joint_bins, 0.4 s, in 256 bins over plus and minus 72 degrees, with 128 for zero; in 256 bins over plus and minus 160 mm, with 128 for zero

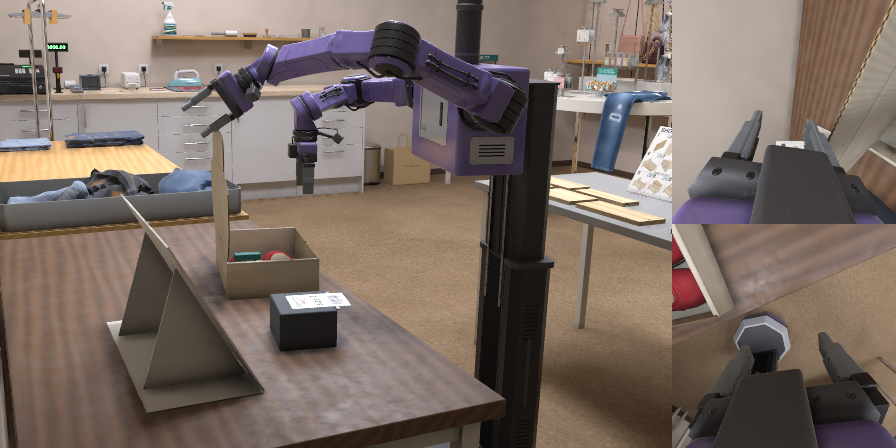R joints 80 71 91 128 -66 -105 91, 400 -251 974, 1 -3 -100, -1 -100 3, 94. L joints 117 18 67 83 -99 -68 8, 700 48 1187, 82 0 -57, -57 -1 -82, 60. Torso joints 816. Base. Camera 782 1820 1379, -22 -95 -24, -98 22 2

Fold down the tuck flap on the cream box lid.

128 128 128 128 128 128 128 254 134 133 126 143 127 122 140 164 128 128 128 128
